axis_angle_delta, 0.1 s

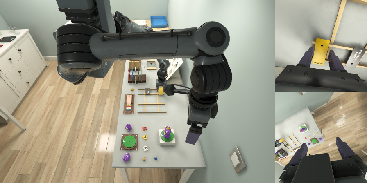R 541 -374 659, 0 0 -100, 0 -100 0, 94. L 340 372 35, 0 0 -100, -97 -26 0, 50. Base. Camera 468 -675 1109, -23 66 -72, 96 28 -5

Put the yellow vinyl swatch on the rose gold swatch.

right position: 0.0 0.0 0.0
left position: 0.1 0.0 -0.8; rotation: 0.16 -0.71 0.69 0.1
base: 0.0 0.0 0.0
